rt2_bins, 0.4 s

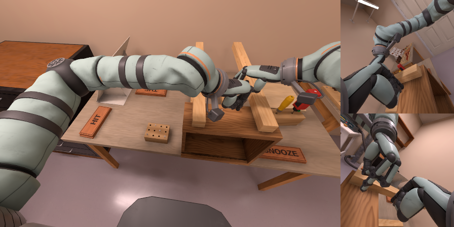R 476 -147 1085, 10 33 -94, 48 81 34, 0, tips 18 37 67, 15 39 104, 5 37 62. L 404 -139 1086, 8 -33 -94, -48 82 -33, 0, tips 17 -37 68, 15 -39 104, 5 -36 62. Base. Head 8 44. Camera 135 9 1369, 62 10 -78, 13 -99 -2

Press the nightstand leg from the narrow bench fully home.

0 127 66 127 126 128 130 255 128 128 128 127 129 128 128 128 128 126 66 126 126 128 128 255 128 128 128 128 128 128 128 128 128 128 128 128 128 128
